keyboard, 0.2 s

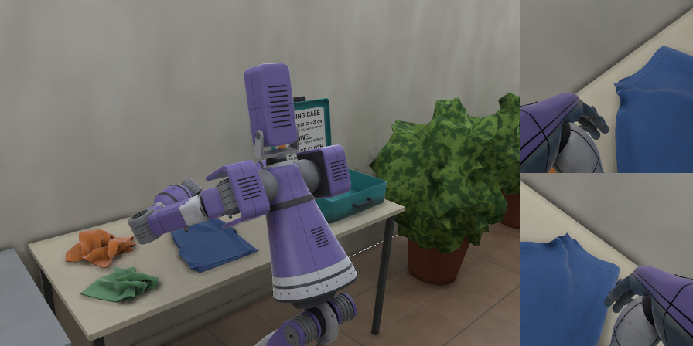R -134 833 1827, -1 100 1, -63 -1 77, 73, tips 15 3 125, 21 91 126, 4 91 125, -12 91 122. L -304 833 1689, -2 100 1, 64 2 -77, 73, tips 15 -3 125, 21 -91 126, 4 -91 125, -12 -92 122. Base. Camera 922, 1 33 94, 100 -3 0

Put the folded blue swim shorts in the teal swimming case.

R> f17 s1 L> d2 f18 w1
